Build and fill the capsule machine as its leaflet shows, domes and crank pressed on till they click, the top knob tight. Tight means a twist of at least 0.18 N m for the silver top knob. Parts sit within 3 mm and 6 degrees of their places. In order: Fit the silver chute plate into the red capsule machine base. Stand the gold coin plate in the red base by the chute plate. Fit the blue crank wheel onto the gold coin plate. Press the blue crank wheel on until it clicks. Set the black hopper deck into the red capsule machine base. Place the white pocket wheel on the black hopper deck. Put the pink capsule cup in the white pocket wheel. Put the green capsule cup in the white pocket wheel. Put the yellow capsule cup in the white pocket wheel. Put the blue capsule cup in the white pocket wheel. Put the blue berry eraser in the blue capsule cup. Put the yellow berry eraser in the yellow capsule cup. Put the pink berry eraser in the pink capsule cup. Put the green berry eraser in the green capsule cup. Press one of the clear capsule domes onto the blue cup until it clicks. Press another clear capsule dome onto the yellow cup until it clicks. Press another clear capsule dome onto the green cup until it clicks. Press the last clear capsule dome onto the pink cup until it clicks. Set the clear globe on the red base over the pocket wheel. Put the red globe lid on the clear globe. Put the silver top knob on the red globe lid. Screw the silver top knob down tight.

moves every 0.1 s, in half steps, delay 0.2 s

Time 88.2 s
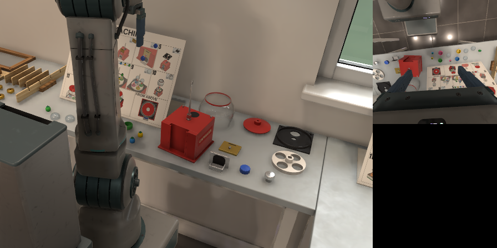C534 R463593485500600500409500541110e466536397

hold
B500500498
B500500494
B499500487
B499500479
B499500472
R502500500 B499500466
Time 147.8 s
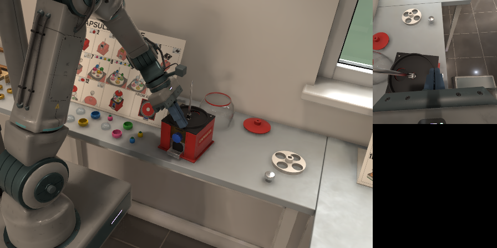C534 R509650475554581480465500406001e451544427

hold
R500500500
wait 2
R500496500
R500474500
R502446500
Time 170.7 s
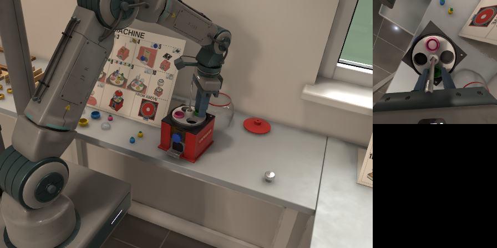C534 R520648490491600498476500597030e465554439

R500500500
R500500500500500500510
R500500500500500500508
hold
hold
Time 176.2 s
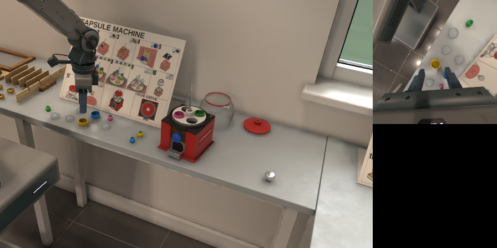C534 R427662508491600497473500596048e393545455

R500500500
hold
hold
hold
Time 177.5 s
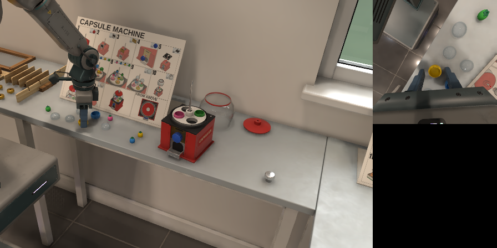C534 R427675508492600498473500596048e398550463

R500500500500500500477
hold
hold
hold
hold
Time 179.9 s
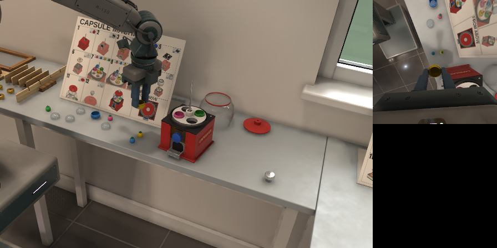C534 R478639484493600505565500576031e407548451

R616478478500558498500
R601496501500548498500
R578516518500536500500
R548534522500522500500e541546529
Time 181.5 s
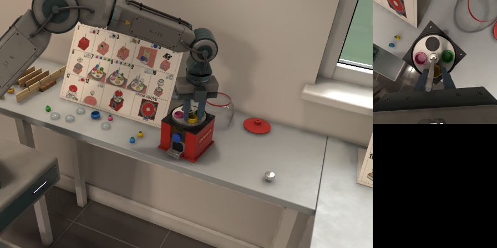C534 R514647480497600507597501524031e432567460

hold
R500498498500500500510
R500498498500500500507
hold
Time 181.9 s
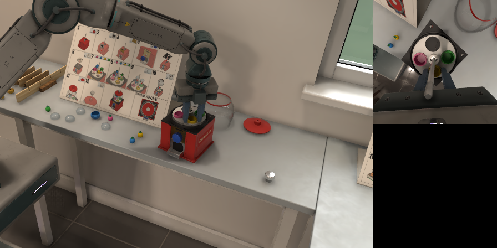C534 R514648480497600507597501524031e432568460

R500500500
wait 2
R498478498
R495454493500496500500
R476436483500488498500
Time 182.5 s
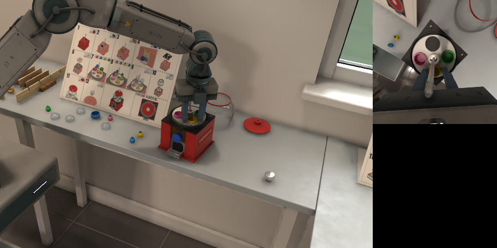C534 R514648480497600507597501524038e432568460

R453440476500478500500
R423452484500464500500
R403472502500450500500
R392492527500438500500
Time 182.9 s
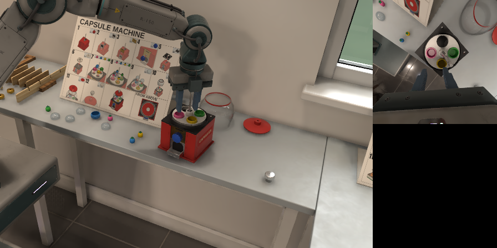C534 R508636476497600507594500534038e426561457

R387508546500430500500
R389520561500428502500
R393524567500430502510
R396528569500430500500
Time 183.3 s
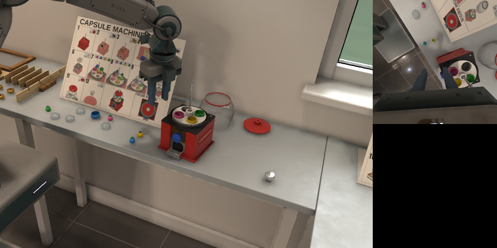C534 R486636483495600506570500572038e412550452

R396530571500430500500e462492511
R396532571500430502500e467496518
R398536572500432502500
R400540572500432500500
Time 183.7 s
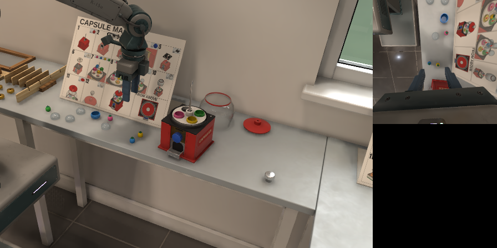C534 R465642498492600502526500596048e403547452

R400544570500434500500
R407556567500438502500
R420568556500446502500
R445574539502462500500
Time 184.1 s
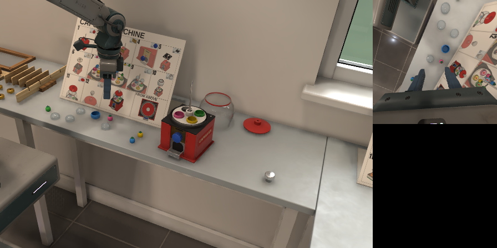C534 R445650513492600498479501598048e399547457

R471566521502480500500
R489542507
hold
hold
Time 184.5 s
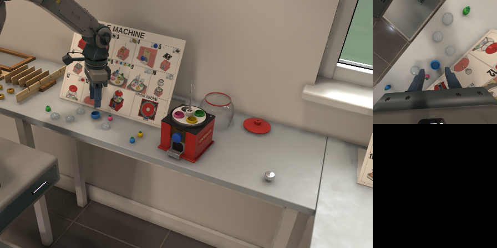C534 R435664520492600496456500590048e399551465

R500498498500500500500
hold
hold
R500526498
R500550498
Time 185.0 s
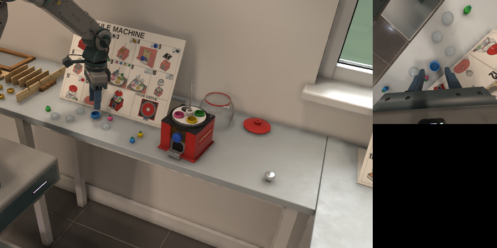C534 R435665520492600496456500590048e400552466

R500554498
R502538500
R500518498
R500508500
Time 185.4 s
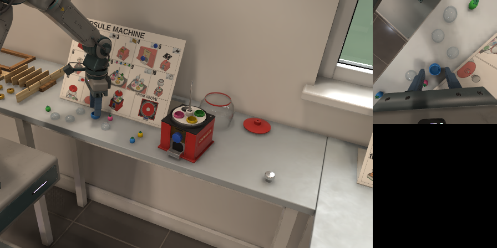C534 R435672520492600496456500590048e402555469

R500500500
hold
R500498500500500500478
hold
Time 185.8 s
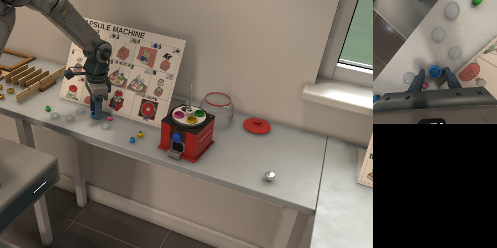C534 R435675520492600496456500590048e403556470

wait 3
R500500498500500500494
hold
hold
R500500500
R500496500
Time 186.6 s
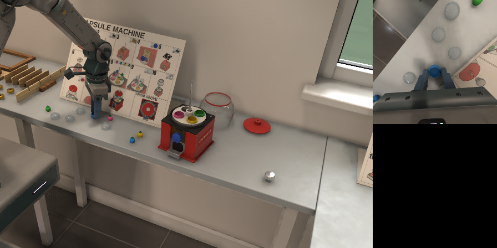C534 R435675520492600496456500590031e403556470

R504472499500498500500
R512444498500494500500e485480478
R535422490500480500500
R561414484500466500500
R588418477500454500500
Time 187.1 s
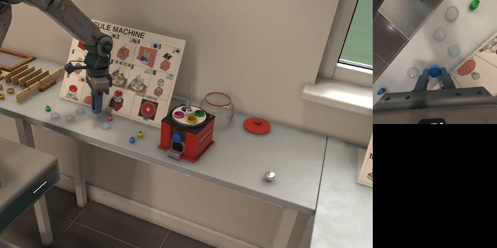C534 R437667520492600496454500589031e402554468

R600428472500448500500
R608438471500444500500
R611442470500442500500
R613446470500442500500
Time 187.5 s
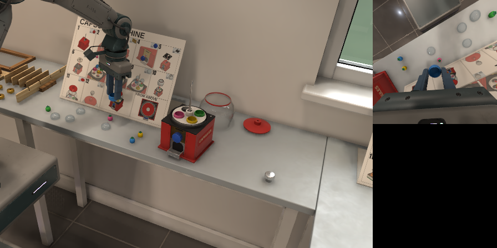C534 R454652515494600494427500569031e405551461

R613450470500442500500
R615452470500440498500
R615456468500440498500e553530497
R617460467498440498500
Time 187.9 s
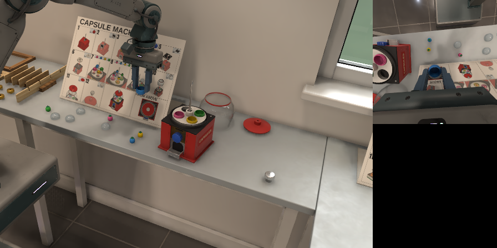C534 R477640508496600492406499534031e415554458

R615470464498442500500
R604490463500450500500
R585512466502458500500
R554530475500474498500
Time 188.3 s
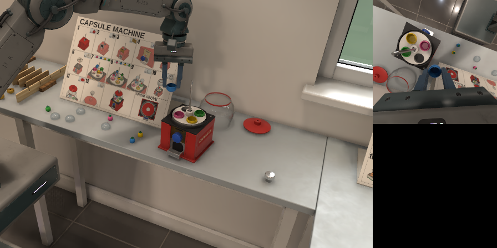C534 R501633501500600490400499493031e427562457

R528538485500486498500
R509528495
R502512498
hold
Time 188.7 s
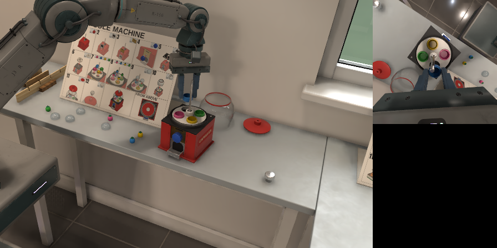C534 R511639496502600491403500477031e436568455

hold
R500522500
R498544500
R498548500
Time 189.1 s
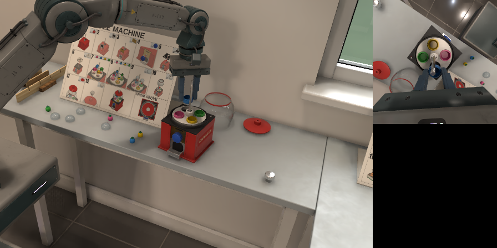C534 R511640496502600491403500476031e436568455

R500532500
R500514500502500500500
R500506500
hold
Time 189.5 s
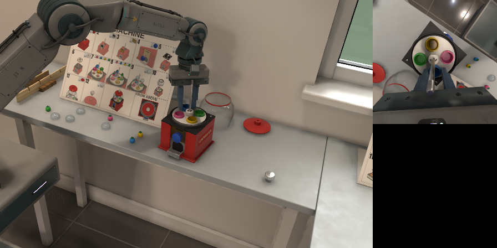C534 R511648496502600491403500476031e437569455

hold
R500498500500500500510
R500498500500500500507
hold
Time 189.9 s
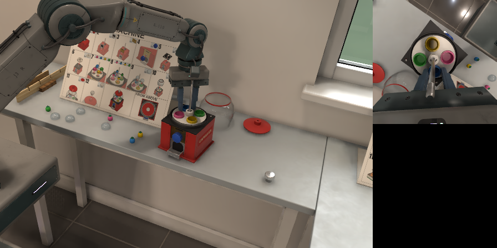C534 R511648496502600492403500476031e437570455

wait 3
R498480500
R492462503
R471456508500502500500
R444470511500508500500
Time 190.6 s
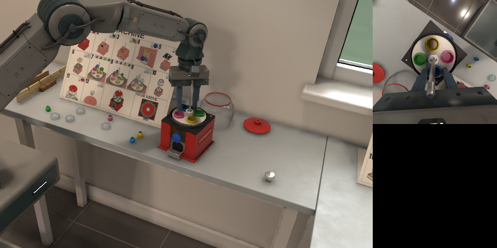C534 R510647496502600492403500476038e437569455

R413492505500514500500
R390514490500520500486
R382538475500524500500
R387554466500528500500e434452483
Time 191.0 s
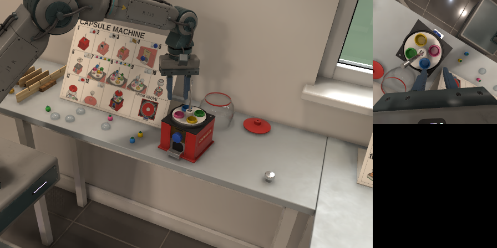C534 R500641498502600492402500481038e429562454

R400570461500526502500e449466489
R416578461498524502500
R445576471498516502500
R472564484500508500500
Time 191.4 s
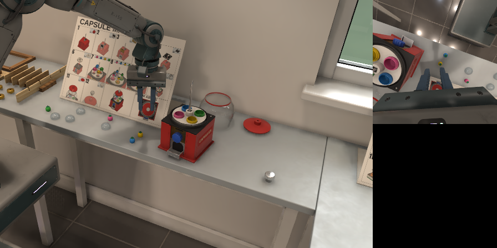C534 R477651492501600492400501499024e416551450

R489538495
hold
hold
hold
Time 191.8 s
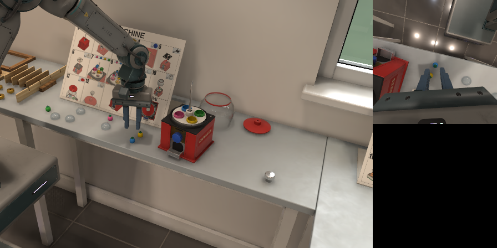C534 R470665488500600491400500507024e415551451

R502500500
hold
hold
R502500500
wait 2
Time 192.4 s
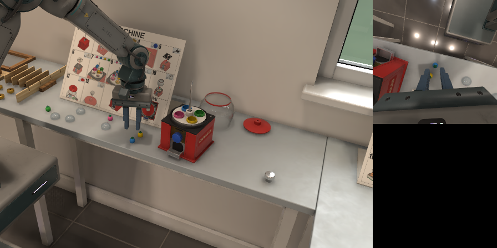C534 R470664488500600491400500507024e415551451

hold
R498522498
R498542498
R498548498
R500534500500502500500
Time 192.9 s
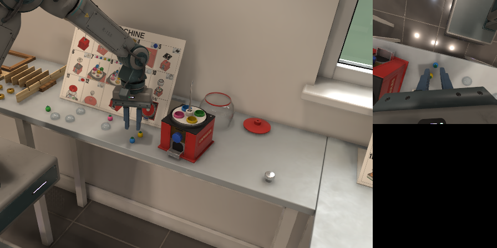C534 R470666488500600492400500507024e416552451

R498518498
hold
hold
hold
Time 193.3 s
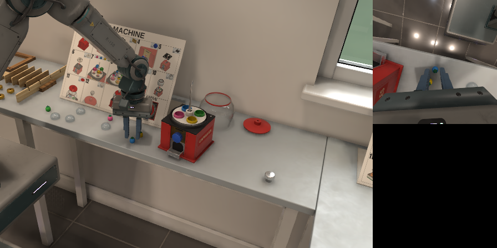C534 R470673488499600491400500508024e419555454

R502500500500500500476
hold
R500500500
hold
